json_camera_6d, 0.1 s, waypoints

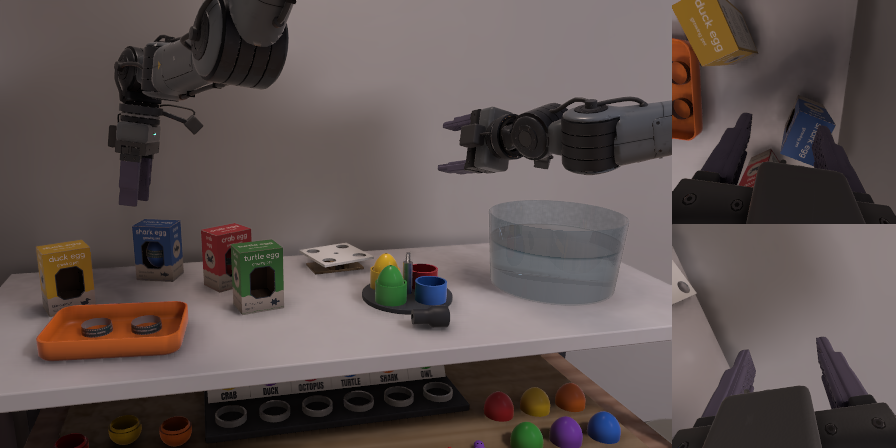R 199 -133 1065, -48 0 88, 13 -99 7, 64. L -341 -48 1040, -13 98 16, -5 -16 99, 63. Base. Camera 371, 0 -97 -25
{"right": {"position": [0.199, -0.133, 1.065], "rotation": [-0.870, -0.150, -0.470, 0.133, -0.989, 0.070], "gripper": 0.064}, "left": {"position": [-0.341, -0.048, 1.040], "rotation": [-0.991, -0.116, -0.070, -0.050, -0.164, 0.985], "gripper": 0.063}, "base": [0.000, 0.000, 0.000]}

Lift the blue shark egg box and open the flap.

{"right": {"position": [0.199, -0.133, 1.065], "rotation": [-0.870, -0.156, -0.467, 0.137, -0.988, 0.074], "gripper": 0.064}, "left": {"position": [-0.316, -0.049, 1.074], "rotation": [-0.978, -0.192, 0.082, 0.114, -0.161, 0.980], "gripper": 0.063}, "base": [0.001, 0.001, 0.000]}
